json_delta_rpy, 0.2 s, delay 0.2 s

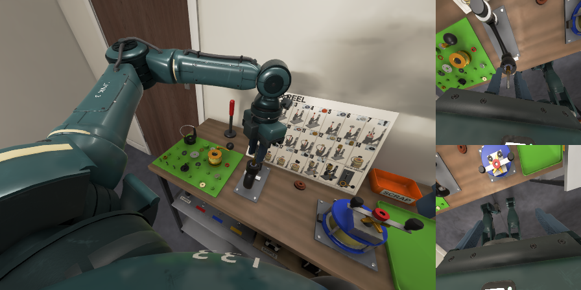R 317 -154 317, 0 0 -100, 0 -100 0, 110. L 416 153 183, 0 0 -100, -48 -87 0, 27. Base. Head 37 40. Camera 97 51 483, 61 46 -64, 60 -80 0

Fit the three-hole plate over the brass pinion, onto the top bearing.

{"left": {"position": {"x": 0.4, "y": 18.6, "z": 21.1}, "grip": 0.47}}
